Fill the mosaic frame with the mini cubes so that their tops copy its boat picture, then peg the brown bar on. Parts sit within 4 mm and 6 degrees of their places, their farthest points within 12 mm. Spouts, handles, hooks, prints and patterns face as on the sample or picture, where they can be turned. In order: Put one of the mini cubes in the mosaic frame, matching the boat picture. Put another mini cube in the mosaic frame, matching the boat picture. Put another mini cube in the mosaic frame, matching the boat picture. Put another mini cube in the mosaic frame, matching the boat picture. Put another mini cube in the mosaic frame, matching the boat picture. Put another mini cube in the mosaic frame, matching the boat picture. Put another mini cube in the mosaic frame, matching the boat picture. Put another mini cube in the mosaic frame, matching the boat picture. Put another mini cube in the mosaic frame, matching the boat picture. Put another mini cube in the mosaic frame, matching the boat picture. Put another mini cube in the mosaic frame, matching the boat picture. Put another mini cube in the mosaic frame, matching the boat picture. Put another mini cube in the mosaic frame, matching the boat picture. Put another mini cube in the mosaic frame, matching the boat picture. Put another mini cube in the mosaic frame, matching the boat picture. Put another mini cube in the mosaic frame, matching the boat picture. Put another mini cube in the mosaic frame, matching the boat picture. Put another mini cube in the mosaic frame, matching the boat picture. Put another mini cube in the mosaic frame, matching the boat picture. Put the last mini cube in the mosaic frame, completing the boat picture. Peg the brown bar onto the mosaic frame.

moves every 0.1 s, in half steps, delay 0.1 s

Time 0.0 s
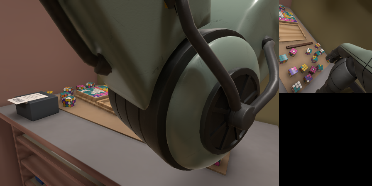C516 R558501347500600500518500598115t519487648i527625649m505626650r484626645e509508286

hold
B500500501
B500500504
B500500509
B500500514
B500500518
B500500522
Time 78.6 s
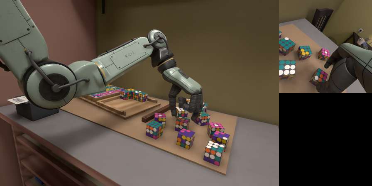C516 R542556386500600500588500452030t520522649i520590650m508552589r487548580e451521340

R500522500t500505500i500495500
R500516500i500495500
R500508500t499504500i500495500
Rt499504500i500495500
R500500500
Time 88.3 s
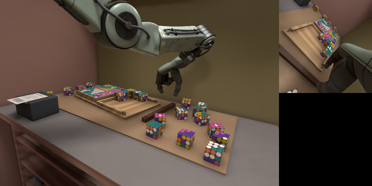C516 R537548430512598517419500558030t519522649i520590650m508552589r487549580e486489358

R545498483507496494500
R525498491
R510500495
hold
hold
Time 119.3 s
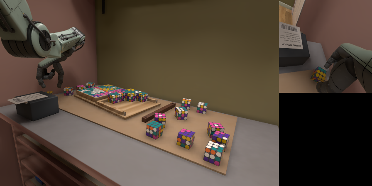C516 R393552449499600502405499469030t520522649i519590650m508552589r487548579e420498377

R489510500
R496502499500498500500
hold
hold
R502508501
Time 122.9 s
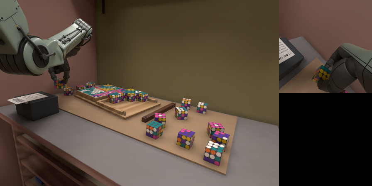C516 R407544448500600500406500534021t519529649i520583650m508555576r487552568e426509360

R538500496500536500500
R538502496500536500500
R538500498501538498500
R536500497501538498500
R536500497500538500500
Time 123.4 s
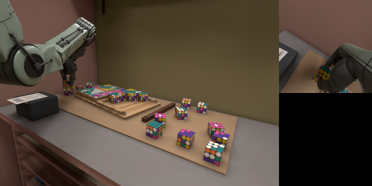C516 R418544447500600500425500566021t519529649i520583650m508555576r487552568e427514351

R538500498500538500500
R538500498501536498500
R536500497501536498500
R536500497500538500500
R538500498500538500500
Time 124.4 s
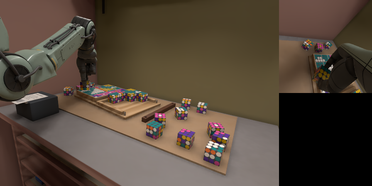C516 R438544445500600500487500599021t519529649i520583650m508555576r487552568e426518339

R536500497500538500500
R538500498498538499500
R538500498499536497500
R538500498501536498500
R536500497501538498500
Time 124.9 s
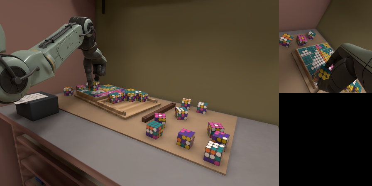C516 R449544444500600500524500597021t519529649i520583650m508555576r487552568e426519337

R536500497501538498500
R536500497500538500500
R538500498498538499500
R538498498498536499500
R536500497501536498500
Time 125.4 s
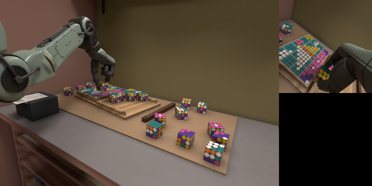C516 R459544444499600500557500582021t519529649i520583650m508555576r487552568e426518339

R536500497501538498500
R536498497498538499500
R538498498498538499500
R538500498500538500500
R538500498500536500500
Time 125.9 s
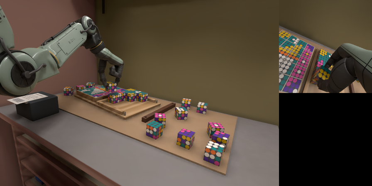C516 R469544443499600500582500557021t519529649i520583650m508555576r487552568e427517344

R538500498499536497500
R538500498499538497500
R536500497498538499500
R538498498500538500500
R538500498500538500500
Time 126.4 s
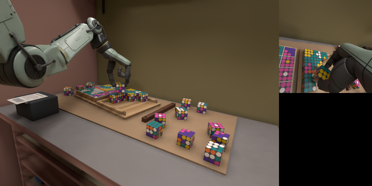C516 R480544442500600500597500524021t519529649i520583650m508555576r487552568e430513352

R536500497498536499500
R536498497498536499500
R538498498500538500500
R538500498500538500500
R538500498501538498500
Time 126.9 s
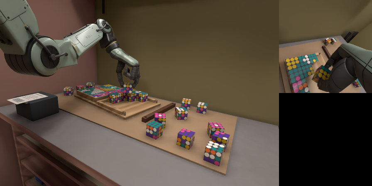C516 R490544441499600500599501488021t519529649i520583650m508555576r487552568e435508361

R538498498499538497500
R536498497498536499500
R536500497500536500500
R531500497500538500500
R524502499500536500500
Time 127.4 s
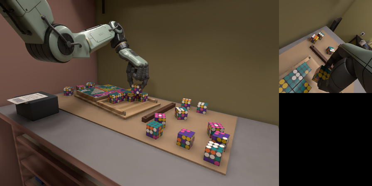C516 R500544440500600500588500453021t519529649i520583650m508555576r487552568e441500371

R518508498500528500500
R509514499500520500500
R503508499
R500502500500502500500
hold
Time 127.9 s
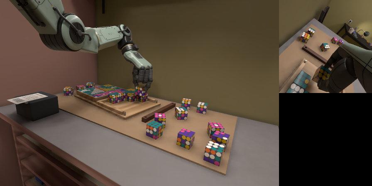C516 R504546440500600500575500434021t519529649i520583650m508555576r487552568e446493377

hold
R499512502499500497500
R497526501
R497534501
R500534500
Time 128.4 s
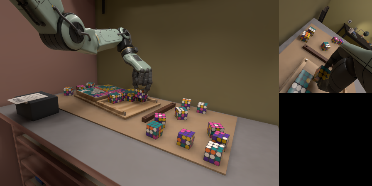C516 R504550440501600499575499434021t519529649i520583650m508555576r487552568e446493378

R502530501
R502526501t501509498i501491498
R501518503t500503499i500497499
R501512503t500499500i500501500
R501508503
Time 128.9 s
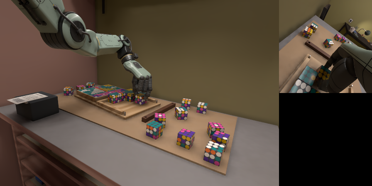C516 R504557441501600499575499434022t519528648i520584650m508555576r487552568e446492379

Rt500499500i500501500
hold
R500500500502502501500t500497500i500503500
R503496497511500511500t500495500i500504500m500499504r500498503
R507490494521498523500t500496500m500498508r500497507
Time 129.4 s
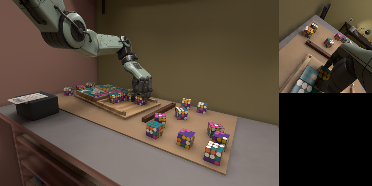C516 R504558441500600501575501433026t519526649i520587650m508554576r487552568e446492379

R508490490525498529500i500502500m500498509r500497508
R507494492527500530500m500499508r500499507
R504498495525500529500m500500505r500500505
R499498502522500526500m500500503r500500503
R490498509513500516500
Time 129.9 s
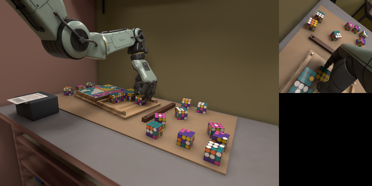C516 R505556440474594524570535438029t519523648i520590650m508552588r487549578e452498369

R481500514m500500501
R480500518
R483500517
R487500510
R493500506
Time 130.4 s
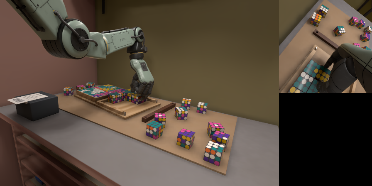C516 R500556445470591527569541440029t519522648i520590650m508552589r487549579e452498369

R497498503
hold
hold
hold
hold
R501494498497500497500
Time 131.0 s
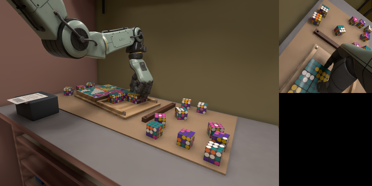C516 R500556445470591527569541440029t519522648i520590650m508552589r487549579e451497370

R501486498493500491500
R500474500485500483500
R498466499482500480500
R502468490487498484500
R513478473493498491500
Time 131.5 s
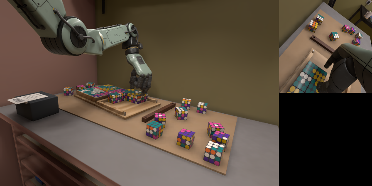C516 R500550444481597517573526437029t519522648i520590650m508552589r487549579e449496373

R524490451495498496500
R532498435495498496500
R538502420495498496500
R541502413495498496500
R542500409494498493500
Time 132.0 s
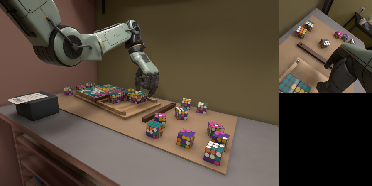C516 R508548427486598513575519437029t519522648i520590650m508552589r487549579e448502364

R543500407494498493500
R543500407495498496500
R543500407493496495500
R542500409494496493500
R542502409494498493500
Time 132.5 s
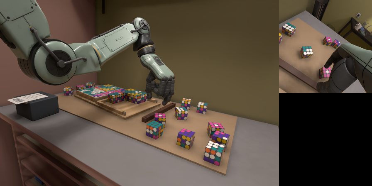C516 R520548401490599508578512439029t519522648i520590650m508552589r487549579e448510349

R541502407494498493500
R543500407496498494500
R543500407496498494500
R542504411494498493500
R535518423494498493500
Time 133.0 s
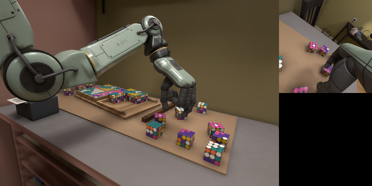C516 R533548376495600504580506440029t519522648i520590650m508552589r487549579e446515336

R528528440494498493500
R517528462496498494500
R511522478
R504512491499500497500
hold
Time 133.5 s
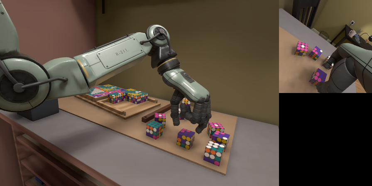C516 R538554363499600501581501441029t519522648i520590650m508552589r487549579e444518329

hold
R500506500
R500516500
R500524500
R500526500t501502500i500498500
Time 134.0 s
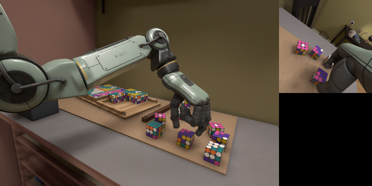C516 R538557363500600500581500441029t519522648i520590650m508552589r487549579e443518328

R500522500t500505500i500495500
R500516500i500495500
R500510500t500504500i500495500
Rt500503500i500496500
Rt500504500
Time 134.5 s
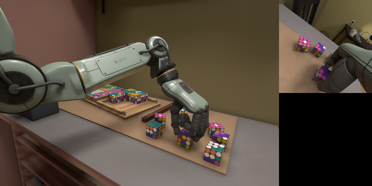C516 R539561363500600500581500441022t519527649i520585650m508552589r487549579e442518328

Rt500503499i500496499
Rt501507498i501491498m500500497r500500497
Rt501511498i502487497m500500496
Rm500500496r500500496
R500492500t501512498m500500496r500500497
R500484500m500500496r500500497
R500472500m500500496r500500497
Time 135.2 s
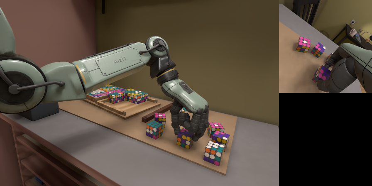C516 R539561363500600500581500441020t519528648i520582650m508552584r487549575e442518328

R500462500m500500496r500501497
R500454500m500500496r500501497
R499450502500498500500
R497452514500488500500m500501498r500501497
R492458527497478501500
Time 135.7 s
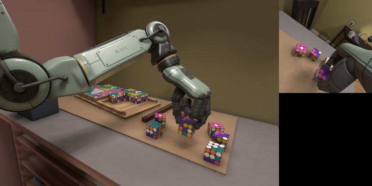C516 R539550363500600501581500442020t519528648i520582650m508552578r487550570e444518329

R485474544497470501500
R484490558500464500500m500501499r500501499
R478498571502462501500
R477500581502462501500
R476500583500462500500
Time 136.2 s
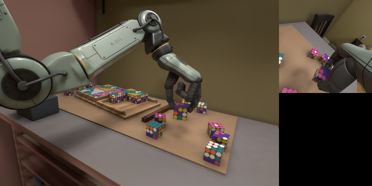C516 R535544376500600500595500468021t519528648i520582650m508554576r487551567e443518331

R476500583500462500500
R475500585502462501500
R475500585502462501500
R476500583503464499500
R476498583503464499500
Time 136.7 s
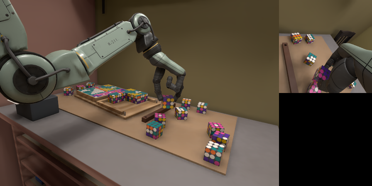C516 R528544400500600499600500504021t519528648i520582650m508554576r487551567e442516336

R476500583502462501500
R475500585502462501500
R475500585502462501500
R475498585502462501500
R476498583502462501500
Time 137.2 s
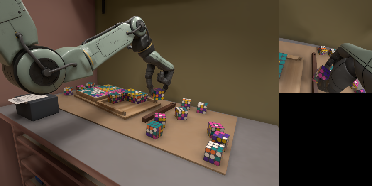C516 R521544423500600499592500539021t519528648i520582650m508554576r487551567e444514343

R477500581502462501500
R481500570502462501500
R484502556502464501500
R490508537502472501500
R495514519502480501500
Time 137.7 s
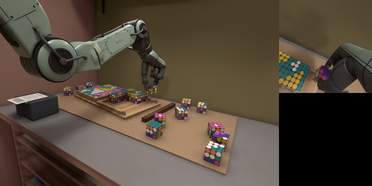C516 R515544443500600499573501569021t519528648i520582650m508554576r487551567e448509352

R500508506
R502502501503498499500
hold
R498500499502500501500
R500500500
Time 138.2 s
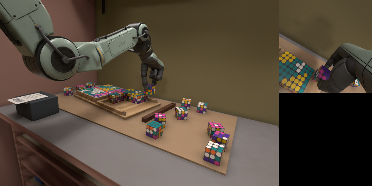C516 R514546446501600500566500575021t519528648i520582650m508554576r487551567e449509352

hold
hold
hold
R496514499498500499500
R494528498498502499500
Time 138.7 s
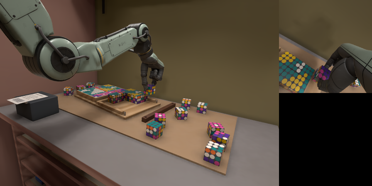C516 R514547446500600500566500575021t519528648i520582650m508554576r487551567e449509352

R496534499
R498534499
R500532500
R499526502t501509498i501491498
R499518504t500503500i500497500
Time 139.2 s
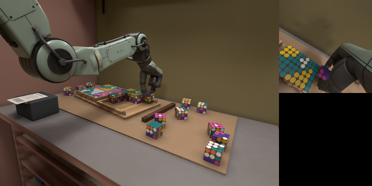C516 R514556446500600500566500575021t519528648i520582650m508554576r487551567e448510351

R499512504t500499500i500501500
R501506503
R500504500t500499500i500501500
Ri500501500
Rt501497500i500503500
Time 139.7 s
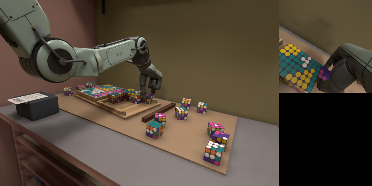C516 R514558447500600500566500575024t519526649i520584650m508554576r487551567e447510351

Rt500496500i500504500
Rt500497500m500499502r500499502
Ri500502500m500499507r500498506
Rm500498509r500499506
Ri500501500m500499509r500499507
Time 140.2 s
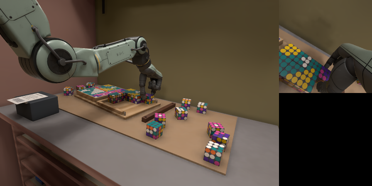C516 R514558447500600500566500575029t519523649i520589650m508553581r487550572e447510351

Rm500500506r500499506
R500494500m500501504r500499505
R500486500
R500476500
R500464500
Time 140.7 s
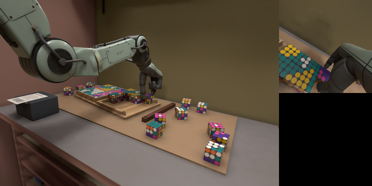C516 R514556447500600500567500575029t519523649i520589650m508553589r487548579e447510351

R509462499497496497500
R524466499494492493500
R542476497492488493500
R562490496490484487500
R579500495491482486500
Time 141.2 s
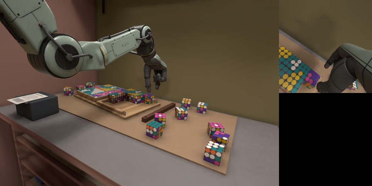C516 R521548446506600495561500579029t519523649i520589650m508553589r487548579e451507354

R593500494491482486500
R600498492491482486500
R602500491491482484500
R594510492493482484500
R576524493493482484500
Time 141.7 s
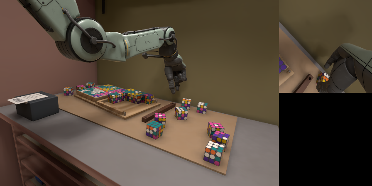C516 R548548444521597488546501589029t519523649i520589650m508553589r487548579e464498359

R553530495495484485500
R533526498498488488500
R516516498499494491500
hold
R500502500
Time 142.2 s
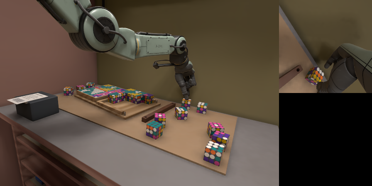C516 R559554442532594487536500593029t519523649i520589650m508553589r487548579e472492361

hold
hold
R499506502
R499514502
R498522499
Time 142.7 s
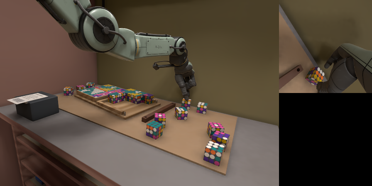C516 R559555443532594488536500593029t519523649i520589650m508553589r487548579e472492361

R498528499t500502500i499498500
R500524500t500505500i500495500
R500516500t500505500i500495500
R500508500t500505500i500495500
Rt500504500i500496500
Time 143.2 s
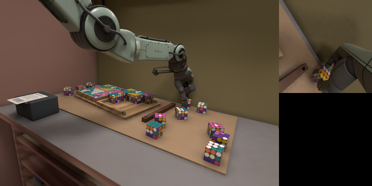C516 R559561442532594487536500593023t519527649i520585650m508553589r487548579e472491361

Ri500496499
Rt501507498i501491498m500500497r500500497
Rt501512497i502488497m500500496r500500496
Rm500500496
Rt501512498i502488498m500500496r500500497
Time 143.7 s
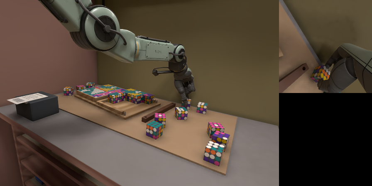C516 R559561443532594488536500593020t520529648i520583650m508553586r487549576e472491362

R500492500m500500496r500500497
R500484500m500500496r500500497
R500472500m500500496r500501497
R500462500
R500454500m500500497r500501497
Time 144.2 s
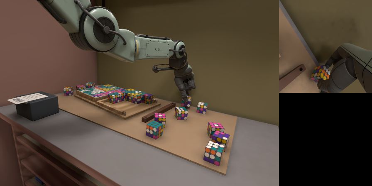C516 R559557443532594488536500593020t520529649i520583650m508553579r487549571e472492361

R499452497500498500500
R496452488499488502500i501488497m500501498r500501498
R492458476499478502500
R489472461500470500500m500501499r500502498
R486490449500464500500
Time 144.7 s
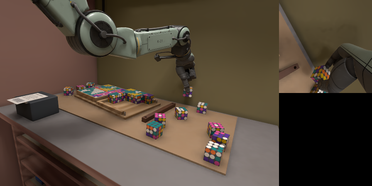C516 R558545439533594492525500597020t520529649i520583650m508554576r487551568e471494358

R481498439500462500500
R480500430499462502500
R479502427499460502500
R479502427499460502500
R480502425499462502500
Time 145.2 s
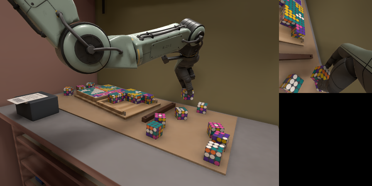C516 R553544422535594504489500599021t520529649i520582650m508554576r487552567e470502345

R480502425499462502500
R481502428499462502500
R481502428499462502500
R479500427497462501500
R480502430497462501500
